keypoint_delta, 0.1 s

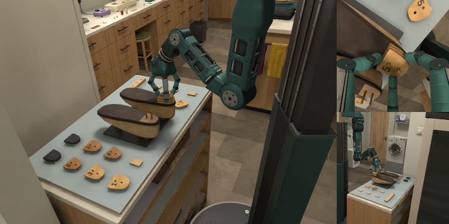R -37 525 891, 0 100 -1, 91 -1 -42, 50, tips 0 -32 152, 30 17 152, -29 17 152. Base. Camera 664, -3 57 82, 100 5 0

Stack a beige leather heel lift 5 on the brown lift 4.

R500498500489500505511500495t500494500i506504500m494503500 B500500500
